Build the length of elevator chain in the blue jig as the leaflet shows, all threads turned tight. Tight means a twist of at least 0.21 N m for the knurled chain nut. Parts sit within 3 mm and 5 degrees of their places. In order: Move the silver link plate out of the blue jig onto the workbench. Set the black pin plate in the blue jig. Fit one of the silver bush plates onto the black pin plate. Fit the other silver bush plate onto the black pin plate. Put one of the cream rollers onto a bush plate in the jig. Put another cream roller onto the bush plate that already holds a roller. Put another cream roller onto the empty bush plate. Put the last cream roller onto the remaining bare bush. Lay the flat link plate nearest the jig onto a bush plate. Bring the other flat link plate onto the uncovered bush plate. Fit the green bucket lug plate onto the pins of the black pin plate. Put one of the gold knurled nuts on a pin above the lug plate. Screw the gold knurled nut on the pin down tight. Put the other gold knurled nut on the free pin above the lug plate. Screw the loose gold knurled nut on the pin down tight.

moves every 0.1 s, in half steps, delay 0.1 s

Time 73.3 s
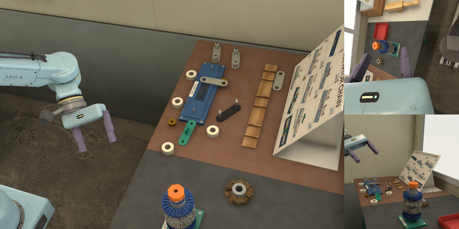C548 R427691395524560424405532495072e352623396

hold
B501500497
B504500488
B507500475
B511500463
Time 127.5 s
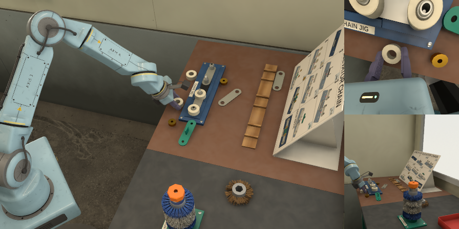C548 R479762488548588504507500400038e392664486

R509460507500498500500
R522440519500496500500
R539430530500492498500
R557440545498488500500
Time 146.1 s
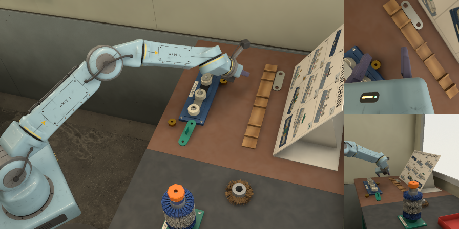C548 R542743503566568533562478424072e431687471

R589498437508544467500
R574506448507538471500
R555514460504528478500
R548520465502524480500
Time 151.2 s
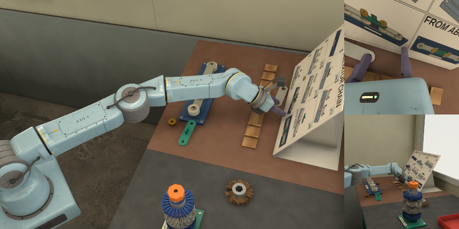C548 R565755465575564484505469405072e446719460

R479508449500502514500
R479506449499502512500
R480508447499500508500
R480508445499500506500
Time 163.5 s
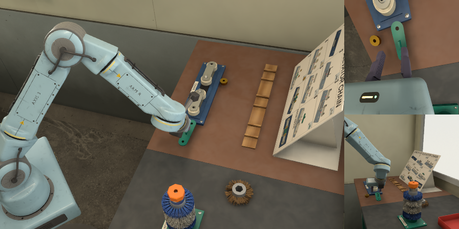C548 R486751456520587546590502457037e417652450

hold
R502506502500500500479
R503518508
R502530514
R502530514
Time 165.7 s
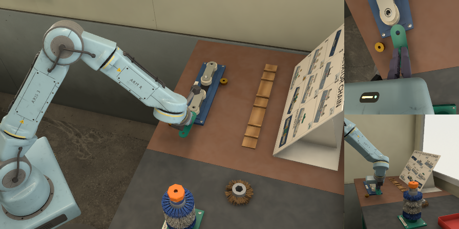C548 R488747462520587545590502457004e416652453

R526470579494494501500
R528488590494494501500
R530500592494496501500
R530504590494496501500
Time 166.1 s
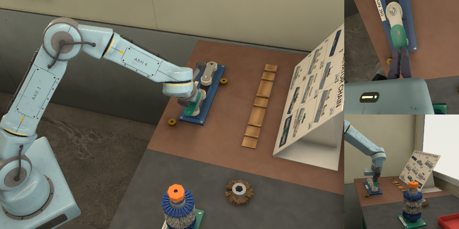C548 R494741482516590541592501461004e414656462

R528504590494494501500
R529502586494494501500
R527504581496494502500
R521508563496496500500
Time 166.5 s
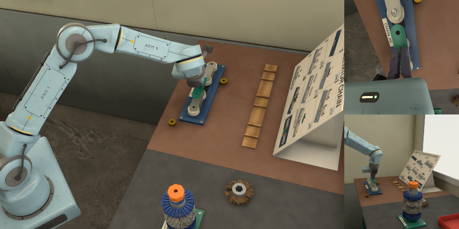C548 R501742501513592537594501465004e418667469

R514508542498498500500
R506504521
hold
hold
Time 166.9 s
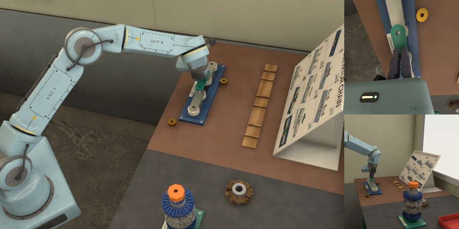C548 R502743506513592537594501466004e419671472

hold
R500502498
R500504498
R502508500
R502510500
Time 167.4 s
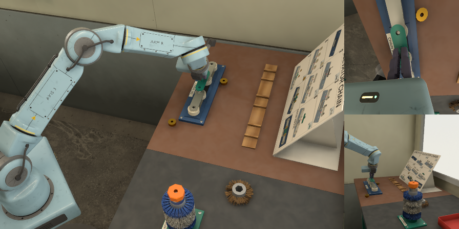C548 R502744506513592537594501466004e419671472

R500512500
R498512500
R500512500
R500512500
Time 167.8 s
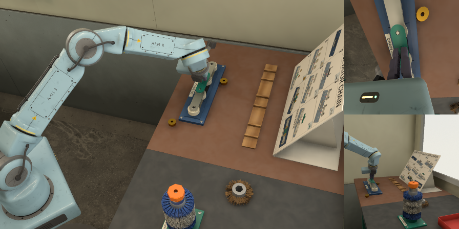C548 R502746506513592537594501466004e420672472

R500510498
R500510500
R500506500
hold
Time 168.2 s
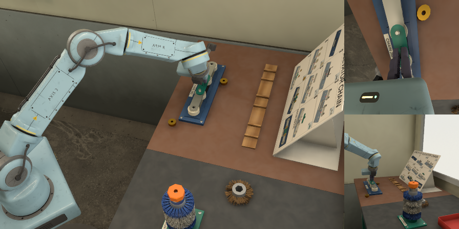C548 R503749506513592537594501466004e420673472

hold
hold
R500500500
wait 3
R500500500500500500527
hold
hold
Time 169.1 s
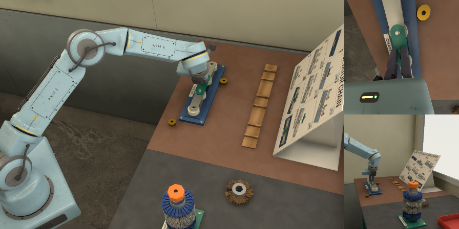C548 R503749506513592537594501466014e420673472

hold
hold
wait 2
R502496500
R504488500500502500500
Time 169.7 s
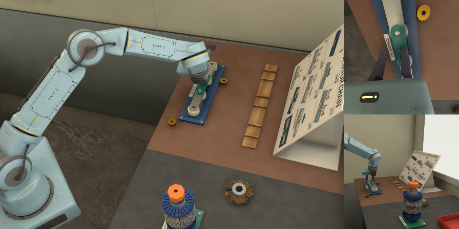C548 R503749506513592537594501466033e420673472

R510476501498516500500
R516468504498534502500
R521472508498548502500
R525480509498554502500
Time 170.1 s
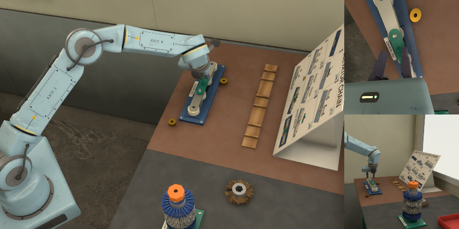C548 R505743506518593533587501450033e419672473

R527490509498558502500
R527496507498560502500
R527504509498560502500
R525508509500558502500
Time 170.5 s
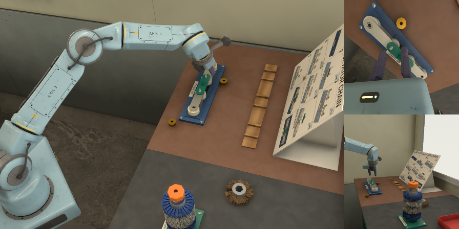C548 R512741508530594519553500415033e418680479

R523518507500558502500
R523526507498560502500
R523538507498558502500
R523548507500554502500
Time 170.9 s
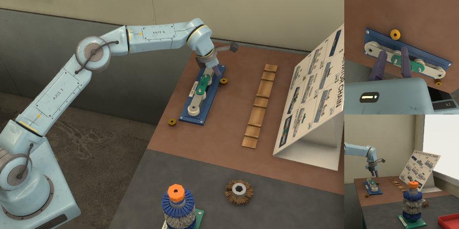C548 R516746510533594505517499401033e421688482

R517548506502544502500
R512540503500532502500
R506522501500518500500
hold
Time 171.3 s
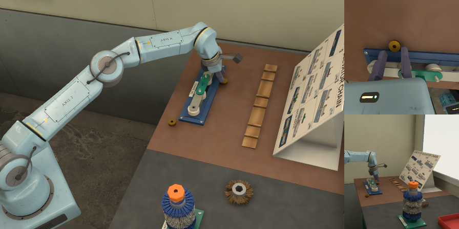C548 R520755511532595495487499401033e428702481

hold
hold
R504512502
R508526503
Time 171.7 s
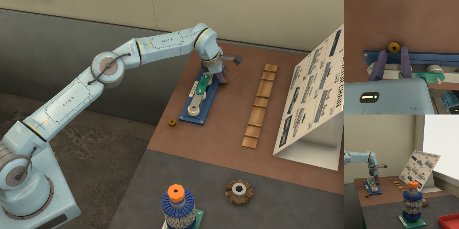C548 R520756511532595495486499401033e429703480

R510530503
R506522501
R502512500
hold
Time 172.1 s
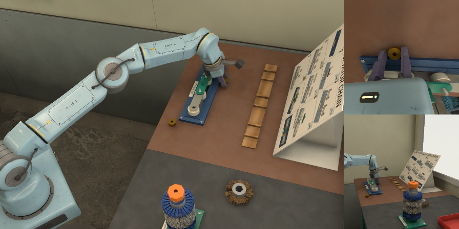C548 R521761511532595495486499401033e431708479

hold
hold
R500500500500500500467
hold
hold
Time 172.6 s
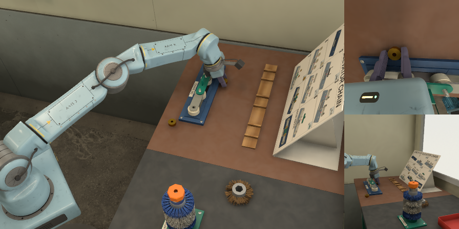C548 R521761511532595495486499401027e431708479

hold
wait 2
R500496500
R500484500e502486498
R500468500e504470498
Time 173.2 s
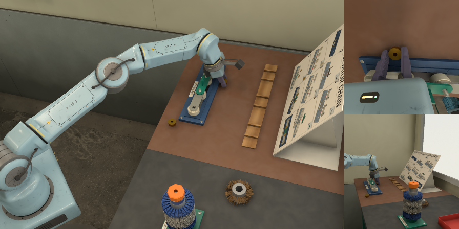C548 R521761511532595495486499401027e431707479

R500454500e502460498
R500458500e502462498
R500464500e502466500
R500468502e500470500
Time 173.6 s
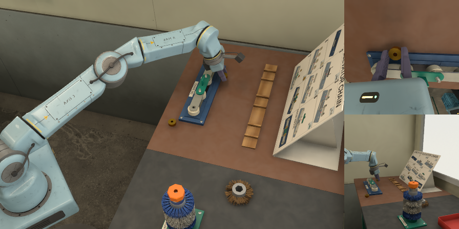C548 R521752511532595495486499401027e431699479

R500470502e500470500
R500468500e500468500
R500470500e500470500
R500472500e500470502
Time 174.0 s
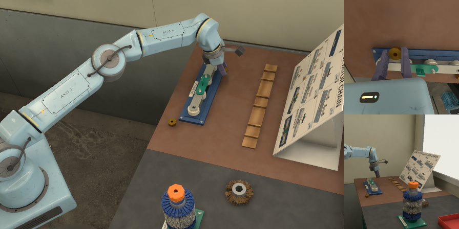C548 R521745511532595495486499401027e431692479

R500468500e502466502
R500470500e500468502
R500484500e500478502
hold
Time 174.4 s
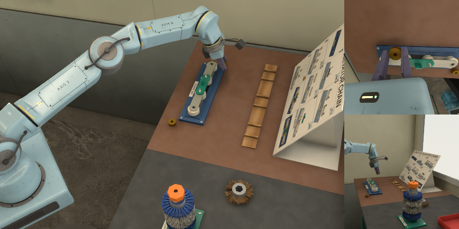C548 R521739511532595495486499401027e431687479

hold
hold
hold
R494486499500492500500
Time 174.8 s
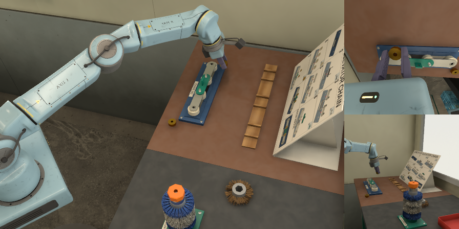C548 R521739511532595495486499401027e431686479

R486474500500482500500
R476474501500474500500
R470486499500468500500
R468498499500464500500
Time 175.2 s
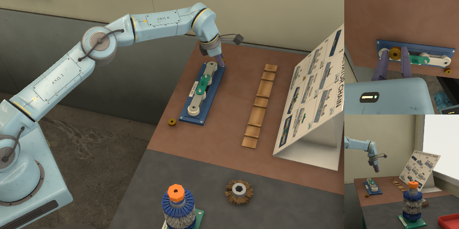C548 R519735511532595499498499400027e426679482

R466506500500462502500
R468522500500462502500
R470536501500466500500
R474544499500472500500
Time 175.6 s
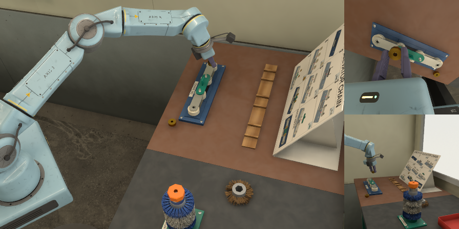C548 R511738511530595509529500404027e418670486

R480540500500478500500
R490526499500488500500
hold
hold
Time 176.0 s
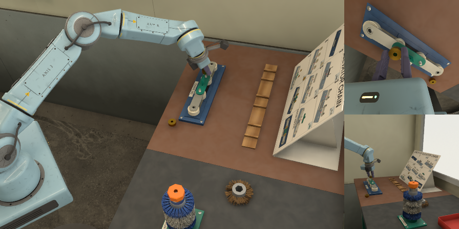C548 R507745511529595513541500409027e417670487

R500498500
R500500500
R500504500
R500508500
R500510500
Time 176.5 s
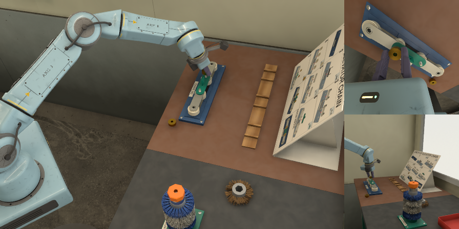C548 R507746511529595513541500409027e417670487

R500510500
R500512500
R500512500
hold
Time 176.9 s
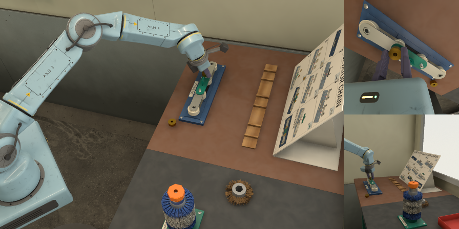C548 R507748511529595513541500409027e417671487

R500500500
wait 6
R500500500500500500510
R500500500502498500508
hold
